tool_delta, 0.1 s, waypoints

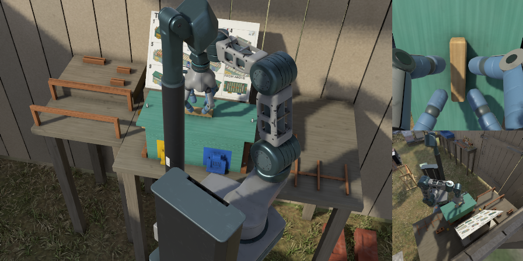R 31 1002 1137, 0 100 0, 83 0 56, 47, tips 0 -34 157, 32 0 156, 0 32 156, -33 0 157. Base. Camera 1223, 1 70 71, 100 -2 0

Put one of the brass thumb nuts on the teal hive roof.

R507490494500500500491t500504500i493500501m500493501r503500501 B500500500
